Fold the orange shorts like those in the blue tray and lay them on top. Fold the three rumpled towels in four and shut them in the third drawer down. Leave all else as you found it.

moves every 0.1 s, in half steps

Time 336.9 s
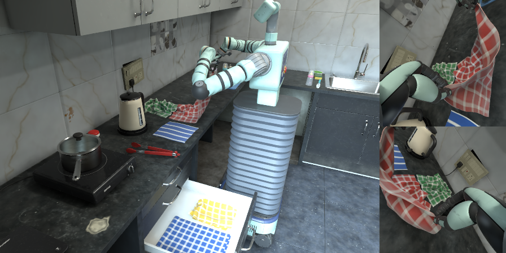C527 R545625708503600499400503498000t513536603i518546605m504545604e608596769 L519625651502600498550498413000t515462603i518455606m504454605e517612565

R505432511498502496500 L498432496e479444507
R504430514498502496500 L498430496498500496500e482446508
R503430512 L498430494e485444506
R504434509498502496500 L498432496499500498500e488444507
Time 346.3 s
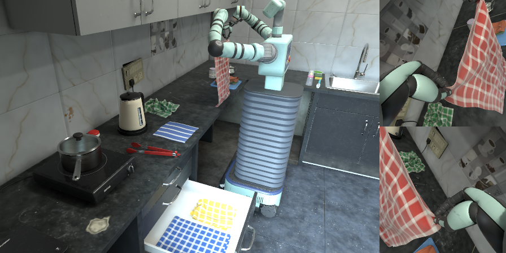C527 R575586785510599496401510505000t513536603i518546605m504545604e641564838 L544586720510599496548491413000t515462603i518454606m504454605e540576638

R458542519502500504500 L458542519502500504500t500486493i499513494m500506497
R460538518502500505500 L460538518502500504500t501483491i499515493
R460538518 L462538517502500504500t501480490i499517492m501508496
R460540518502500504500 L459540516502500504500t502478488i499518491
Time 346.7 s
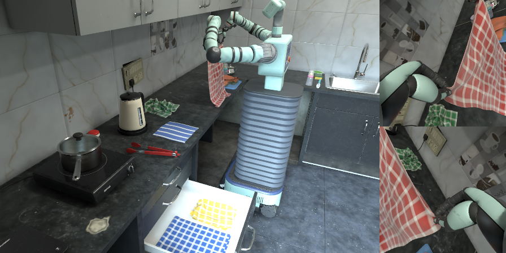C527 R565595790508600497400508505000t513536603i518546605m504545604e637574838 L535595724508600497548493412000t514462603i516455605m503454605e539586641

R458540519502500504500 L457542517502500505500t503475486i500520490m501509495
R458540519502500504500 L458540519e499550522
R458540519502500505500 L458538519502500504500e501548526
R458538519 L458538519
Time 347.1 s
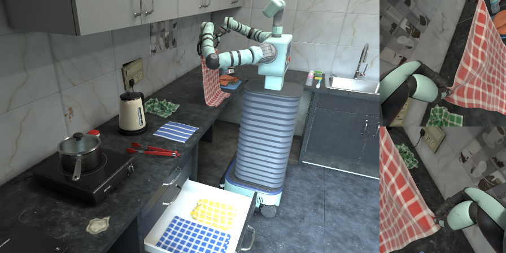C527 R555605795506600498400506505000t513536603i518546605m504545604e633582837 L524605729506600498548495412000t514461603i517455605m504454605e539596646

R459536516502500504500e478544490 L460538518502500505500
R461536515502500504500 L462536517
R462536517502500504500 L462534517500498504500
R462534517502500504500 L462534517
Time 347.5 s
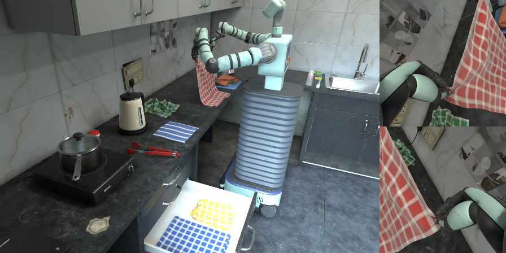C527 R545614799504600498400504505000t513536603i518546605m504545604e628591835 L515614733504600498548496413000t514461603i517455605m504454605e539604650

R462534517502500504500 L462534517502500504500
R460534518 L462534517
R459534516 L460534518
R457534517502500504500 L458536519502500504500
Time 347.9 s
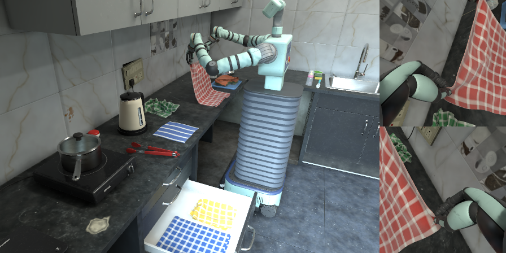C527 R536623803503600499400503505000t513536603i518546605m504545604e624597832 L506623738503600498548497412000t514461603i517455605m504454605e540609656

R458536519 L458536519
R460536518 L460534518
R462534517 L462532517
R462532517502500504500 L462530517502500504500
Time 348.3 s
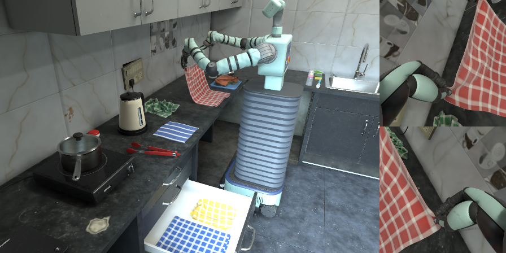C527 R526631808503600499400503505000t513536603i518546605m504545604e619602828 L496632742503600499548498412000t514461603i517455605m504454604e541612662

R464530516 L464530516
R466526513 L465526516
R468524512 L468524512
R471522513502500504500 L472522510502500504500
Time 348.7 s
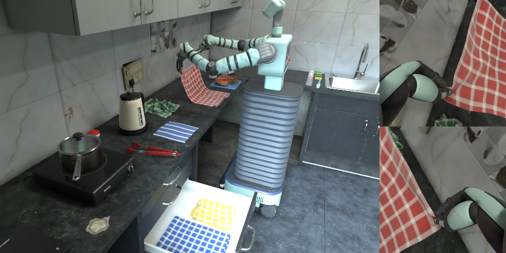C527 R519639811502600499400502505000t513536603i518546605m504545604e614604823 L488639746502600499548498412000t514461603i517455605m504454604e542612669

R476518511 L476516511
R482514508 L482512508
R487510506 L487510506
R494502501501502502500 L495504502t501481491i499516493m500507497
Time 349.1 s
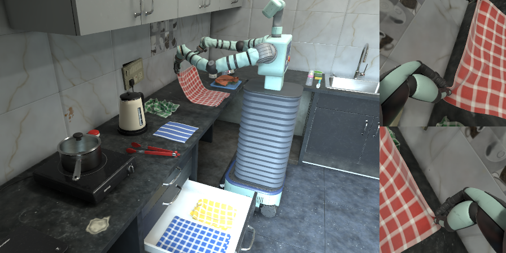C527 R514642813501600500400501505000t513536603i518546605m504545604e611605819 L484642748501600500548499412000t514461603i517455605m504454604e542611674

R499498498 Lt500489495i500511495m500504498
R502496499501500502500 L504496498501498502500t500490496i499510496m500504499
hold
hold
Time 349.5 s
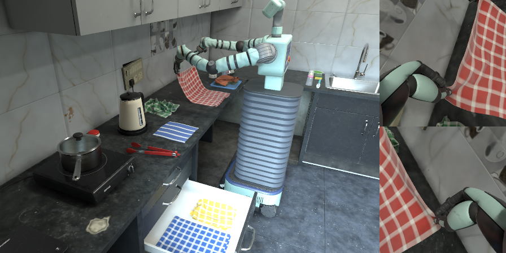C527 R514642813500600500400500505000t513536603i518546605m504545604e611606819 L484642748500600500549500413000t514462603i518455606m504456604e542612674

L502496499
hold
hold
R504494498
hold
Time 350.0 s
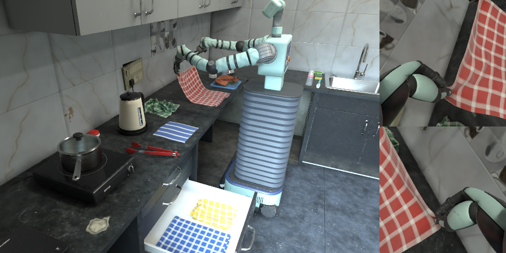C527 R514642813500600500400500505000t513536603i518546605m504545604e611606819 L484642748500600500549500413000t514462603i518455606m503456604e542611674

hold
hold
hold
R496496502 L498494501
R491494504 L491494504
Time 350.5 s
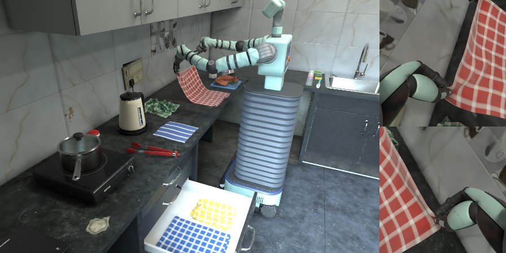C527 R513642814500600500400500505000t513536603i518546605m504545604e610605819 L483642748500600500549500413000t514462603i518455606m503456604e542611674

R487492506 L487494506
R484494507 L485492507
R484494507 L482490508
R484492507 L484492509t500488494i499512495m500503498
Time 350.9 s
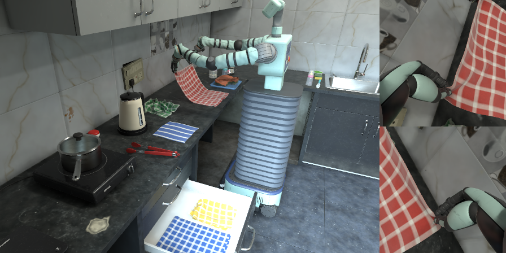C527 R509641816500600500400500505000t513536603i518546605m504545604e606603816 L479641751501600500549500413000t514462603i518455606m503456604e542607680

R484492507 L486492508t501485493i499514494m500504498
R485492507 L485492507501500502500t500487494i499512495
R489494505 L489494505t500488495m500503499
R493494503 L495494502t500485493i497513494m501503498
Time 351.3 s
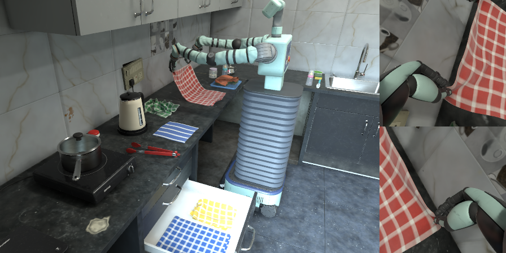C527 R505641818500600500400500505000t513536603i518546605m504545604e602601811 L475641752500600500548500412000t515462603i518455606m503457604e542601686

L500494500t501482491i498515493m501504498
Lt500489495i499510496m500502499
Lt500490496
hold
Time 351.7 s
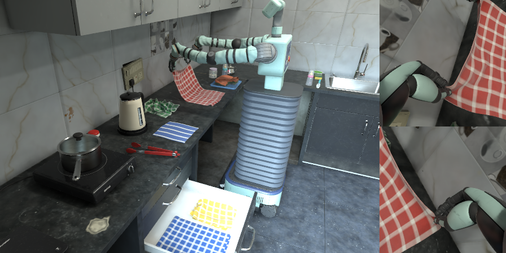C527 R505640818500600500400500505000t513536603i518546605m504545604e601600811 L475640753500600500548500412000t515462603i518455606m503457604e543600687

hold
hold
L507496497
L509496496
hold
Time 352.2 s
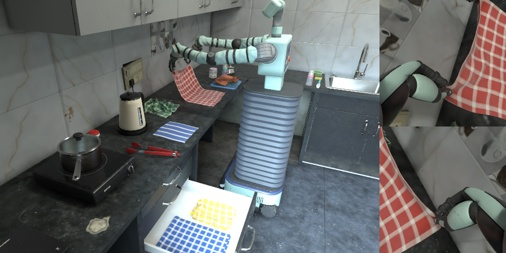C527 R505641818500600500400500505000t513536603i518546605m504545604e602600811 L475640753500600500548500413000t515462603i519455606m503457604e542601686

hold
L505496498
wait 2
R512504497500498500500 L514504496
R520514495500496500500 L522514495
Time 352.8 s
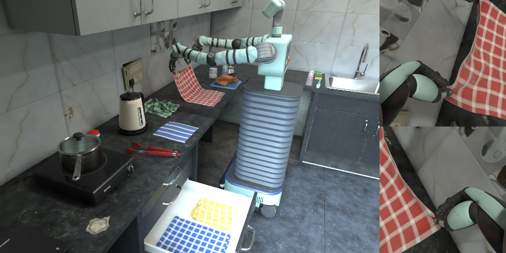C527 R506641818500600500400500505000t513536603i518546605m504545604e602601811 L476641752500600500548500412000t515462603i519455606m503457604e542602685

R524520496500496500500 L526520495500498500500
R526524495500496500500 L529524496
R528526494498494501500 L532528494500498500500t500488495i498511495m501502499
R530524493 L534526493t499489495i498510496
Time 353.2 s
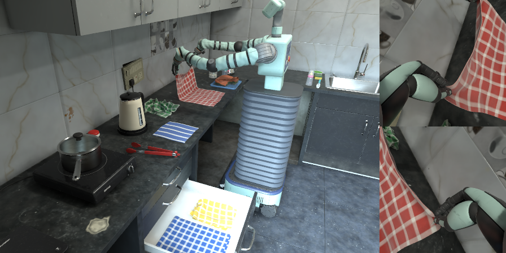C527 R510646817500600500400500502000t513536603i518546605m504545604e608607816 L481646752500600500549500413000t515462603i519455606m503457604e543611679

R532520492500496500500 L533522492499498498500t500486494i498512495m501503499
R533518492500494500500 L533516490t500484492i498514494m500504498
R533512490 L534512487t501481490i498516492m500505497
R534506487 L535508486502500499500t502478488i499518491m500506497
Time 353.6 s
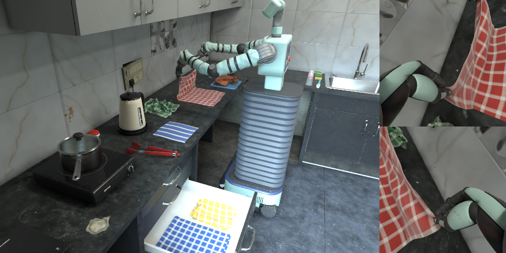C527 R517652815499600500400499498000t513536603i518546605m504545604e614611820 L489652750500600499550500414000t514461603i517455606m503457604e545618672

R535504486 L537504485t503476486i499520489m501506496
R537502485 L541504484t502475485i498521489m501507496
R538502483 L542502481
R538504483 L542502481
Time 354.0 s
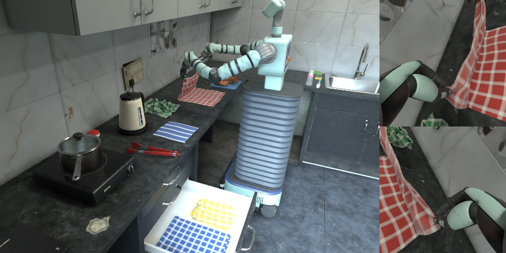C527 R525653812499600500400499498000t513536603i518546605m504545604e621614825 L497653746500600500551500414000t514461603i518455605m505458603e547623664

R541504484499500498500 L542504481
R540506482 L543506483
R538510483 L545510482
R540514482 L544514480
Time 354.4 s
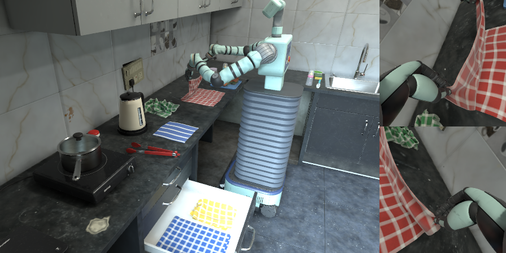C527 R534655808500600500400500498000t513536603i518546605m504545604e628617828 L506655742500600500551500414000t514461603i518455606m505458603e549628657

R543516483 L544518480
R543520483 L545522482e521528479
R543526483 L545524482t502478488i498519491m499505497
R544528480 L545528482t501480490i498517492m499504498
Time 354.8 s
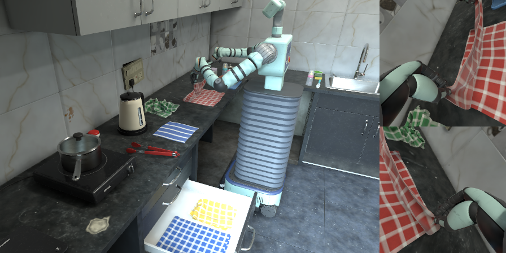C527 R543661804500600500400500498000t513536603i518546605m504545604e636620830 L516660738500600500551500414000t514461603i518455606m504458603e554634651

R543530483 L546530481t500488494i499512495m500502499
R541530484 L544530480t500490496i498511496m500501500
R540530482 L542530481
R540530482 L543530483
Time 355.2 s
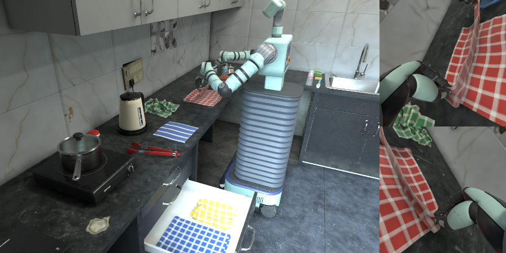C527 R552668800500600500400500498000t513536603i518546605m504545604e643624830 L525668734500600500551500414000t514461603i518455606m503458604e560639645

R539530485 L541530484
R537532485 L539530485t500489495
R536534484 L538534483
R536534484 L538536483
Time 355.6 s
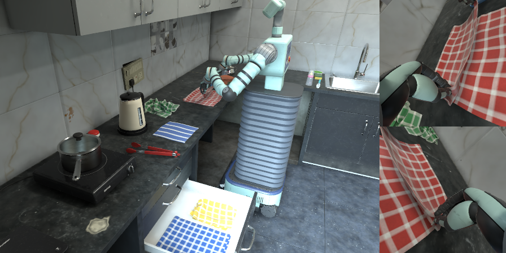C527 R560676797500600500400500498000t513536603i518546605m504545604e650629829 L534676730500600500551500414000t514461603i518455606m503458604e566644640

R535534484 L539534485
R535534484 L537532485
R532528488 L533528485
R528522490 L529524487
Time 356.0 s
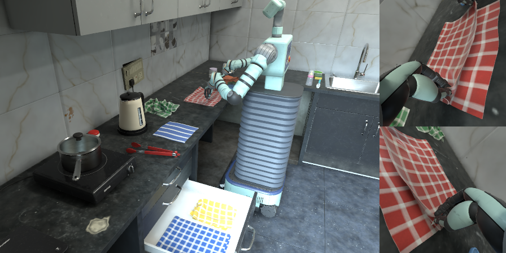C527 R567683794500600500400500498000t513536603i518546605m504545604e656633828 L542683727500600500551500414000t514462603i518455606m503458604e573647636

R526518489 L526518490
R524514489 L524514489
R522512490 L524512489
R522510490 L522510490
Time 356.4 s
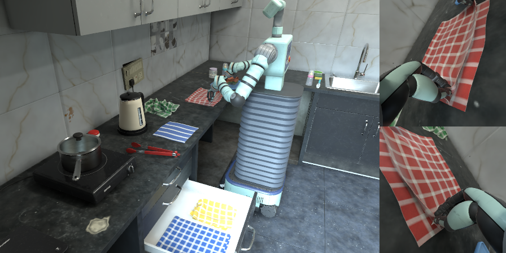C527 R572687791500600500400500498000t513536603i518546605m504545604e661635826 L547687724500600500551500414000t514462603i518455606m503458604e578649633

R520510491 L520510491
R517508494 L518508492
R515506493 L515506493
R511502495 L509504496
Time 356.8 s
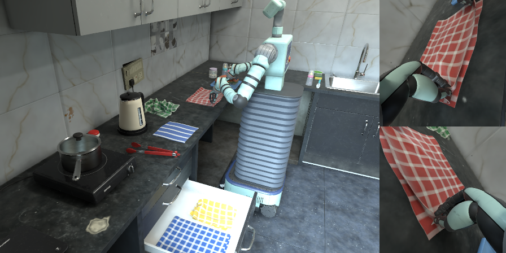C527 R576690790500600500400500498000t513536603i518546605m504545604e664636826 L551690723500600500550500414000t514462603i518455606m503458604e581650631

R507500497 L505500498
hold
hold
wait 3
R499498498 L500498500
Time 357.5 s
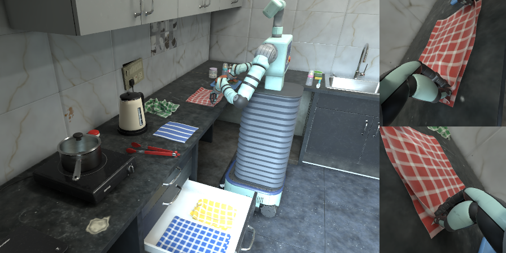C527 R577690790500600500400500498000t513536603i518546605m504545604e664636826 L551690723500600500551500414000t514462603i518455606m503458604e581650631

L498498501
hold
hold
hold
R496498502 L496500502
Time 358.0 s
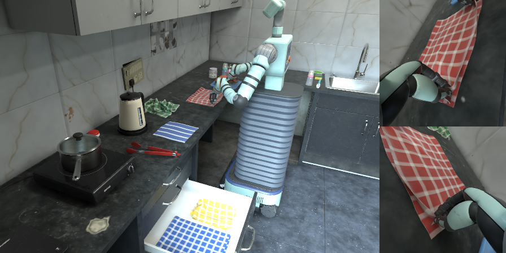C527 R576690790500600500400500498000t513536603i518546605m504545604e664637825 L551690723500600500550500414000t514462603i518455606m503458604e581650631

R491502504 L489502505
R491502504 L487502506
R494500505t504525486i498481491 L489500505
Rt502519491i498486494m500496498 L496500502t500493497i499508497m500499500
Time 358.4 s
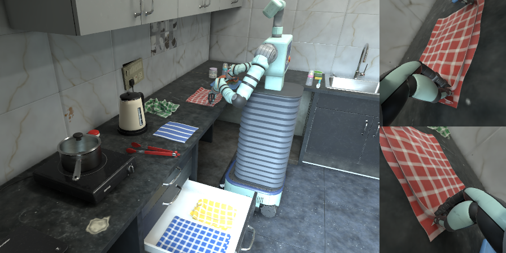C527 R574691791500600500400500498000t513536603i518546605m504545604e663636825 L548691724501600500550500414000t514462603i518455606m503458604e579650633

Rt501505498i499495498m499500500 L501498497t499502500i499501499m500496501
Rt500495501i501502500m500503501 Lt499507501i500496500m500494502
Rt501493501i502502500m500504502 Lt499508501i500496499m500494501
R502500499t501493501i501502500m500504501 Lt499507501
